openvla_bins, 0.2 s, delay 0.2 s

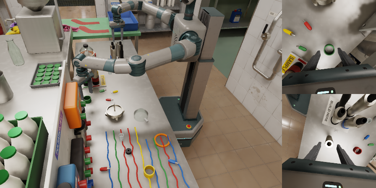R -212 -497 1732, -4 77 64, -91 24 -35, 68. L -367 6 1279, -4 77 63, -47 54 -69, 76. Base. Camera 888, 4 -77 -64

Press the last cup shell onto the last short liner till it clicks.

127 141 139 128 128 128 135 128 128 128 128 128 128 151 128 128 128
